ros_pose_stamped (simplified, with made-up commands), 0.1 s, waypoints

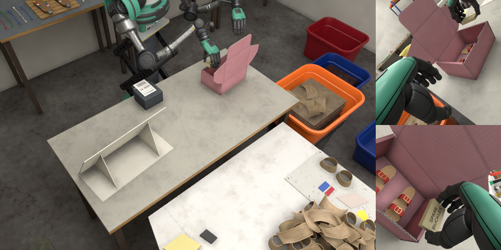R 490 -36 153, -1 -19 -98, 100 -3 -1, 55, tips 15 13 124, 21 83 125, 4 82 126, -12 78 122, -27 80 109. L 452 285 162, 22 -26 -94, -60 73 -34, 52, tips 15 -13 124, 21 -80 126, 4 -80 125, -12 -81 121, -27 -82 109. Base. Camera 1252 -1293 1341, -38 53 -76, 81 59 1
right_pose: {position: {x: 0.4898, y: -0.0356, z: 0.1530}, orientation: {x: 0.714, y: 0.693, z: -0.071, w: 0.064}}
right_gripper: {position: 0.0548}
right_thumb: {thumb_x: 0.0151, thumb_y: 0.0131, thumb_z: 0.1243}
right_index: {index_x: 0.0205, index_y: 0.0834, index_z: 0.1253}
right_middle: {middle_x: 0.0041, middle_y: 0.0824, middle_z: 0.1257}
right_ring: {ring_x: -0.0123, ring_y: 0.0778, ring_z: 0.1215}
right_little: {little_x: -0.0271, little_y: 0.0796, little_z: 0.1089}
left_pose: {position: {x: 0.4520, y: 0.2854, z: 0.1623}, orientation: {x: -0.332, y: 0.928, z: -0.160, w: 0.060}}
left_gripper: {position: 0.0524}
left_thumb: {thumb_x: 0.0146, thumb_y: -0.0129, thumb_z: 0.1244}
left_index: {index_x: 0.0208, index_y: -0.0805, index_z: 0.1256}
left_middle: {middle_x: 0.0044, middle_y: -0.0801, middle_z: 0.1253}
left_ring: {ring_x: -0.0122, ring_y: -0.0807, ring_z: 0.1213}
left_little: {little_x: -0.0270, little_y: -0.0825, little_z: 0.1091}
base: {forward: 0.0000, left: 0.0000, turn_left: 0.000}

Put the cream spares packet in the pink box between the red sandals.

right_pose: {position: {x: 0.4923, y: -0.0219, z: 0.1531}, orientation: {x: 0.708, y: 0.700, z: -0.066, w: 0.061}}
right_gripper: {position: 0.0401}
right_thumb: {thumb_x: 0.0155, thumb_y: 0.0246, thumb_z: 0.1231}
right_index: {index_x: 0.0204, index_y: 0.0797, index_z: 0.1252}
right_middle: {middle_x: 0.0045, middle_y: 0.0738, middle_z: 0.1244}
right_ring: {ring_x: -0.0124, ring_y: 0.0776, ring_z: 0.1215}
right_little: {little_x: -0.0271, little_y: 0.0794, little_z: 0.1089}
left_pose: {position: {x: 0.4522, y: 0.2849, z: 0.1618}, orientation: {x: -0.330, y: 0.929, z: -0.160, w: 0.059}}
left_gripper: {position: 0.0525}
left_thumb: {thumb_x: 0.0147, thumb_y: -0.0129, thumb_z: 0.1244}
left_index: {index_x: 0.0209, index_y: -0.0803, index_z: 0.1256}
left_middle: {middle_x: 0.0045, middle_y: -0.0799, middle_z: 0.1251}
left_ring: {ring_x: -0.0122, ring_y: -0.0804, ring_z: 0.1213}
left_little: {little_x: -0.0271, little_y: -0.0828, little_z: 0.1090}
base: {forward: 0.0002, left: 0.0004, turn_left: 0.000}
